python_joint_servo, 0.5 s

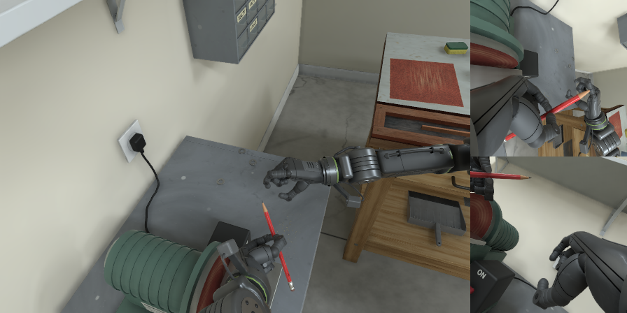R joints -22 44 5 126 14 -12 36, 480 -270 154, 72 28 -64, 65 7 76, 20, tips 14 17 91, 14 62 92, 6 37 62, -8 34 55, -18 33 50. L joints 79 25 -89 93 117 -40 79, 453 -127 222, -58 -80 -15, -61 31 72, 0, tips 15 -29 90, 16 -45 92, 5 -37 55, -9 -35 49, -18 -35 44. Torso joints 812. Camera 431 153 719, 19 -66 -72, -98 -20 -8
right.servo_j([-0.388, 0.764, 0.081, 2.196, 0.243, -0.204, 0.626])
right.gripper.move(0.020)
right.move_thumb(0.014, 0.017, 0.091)
right.move_index(0.014, 0.062, 0.092)
right.move_middle(0.006, 0.037, 0.062)
right.move_ring(-0.008, 0.034, 0.055)
right.move_little(-0.018, 0.033, 0.050)
left.servo_j([1.372, 0.431, -1.559, 1.627, 2.034, -0.693, 1.386])
left.gripper.move(0.000)
left.move_thumb(0.015, -0.029, 0.090)
left.move_index(0.016, -0.045, 0.092)
left.move_middle(0.005, -0.037, 0.055)
left.move_ring(-0.009, -0.035, 0.049)
left.move_little(-0.018, -0.035, 0.044)
torso.move(0.812)

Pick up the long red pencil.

right.servo_j([-0.086, 0.860, -0.044, 1.932, 0.478, -0.503, 0.769])
right.move_ring(-0.008, 0.034, 0.056)
right.move_little(-0.017, 0.033, 0.050)
left.servo_j([1.460, 0.308, -1.655, 1.595, 1.956, -0.703, 1.571])
left.gripper.move(0.001)
left.move_thumb(0.015, -0.033, 0.088)
left.move_index(0.017, -0.041, 0.089)
left.move_middle(0.005, -0.037, 0.054)
left.move_ring(-0.008, -0.035, 0.049)
left.move_little(-0.017, -0.034, 0.044)
